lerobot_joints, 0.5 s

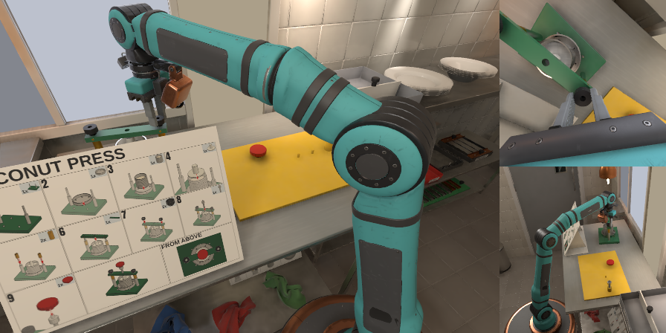R joints -32 13 73 0 94 166, 673 384 181, 0 0 -100, 73 -69 0, 29. Base. Camera 4 398 533, 70 -30 -64, -39 -92 1
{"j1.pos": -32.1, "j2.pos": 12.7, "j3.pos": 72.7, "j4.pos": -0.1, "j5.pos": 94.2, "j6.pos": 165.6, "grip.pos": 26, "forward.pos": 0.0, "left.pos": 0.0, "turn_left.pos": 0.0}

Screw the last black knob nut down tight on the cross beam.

{"j1.pos": -32.0, "j2.pos": 12.7, "j3.pos": 72.7, "j4.pos": 0.2, "j5.pos": 94.3, "j6.pos": 153.7, "grip.pos": 36, "forward.pos": 0.0, "left.pos": -0.1, "turn_left.pos": 0.0}
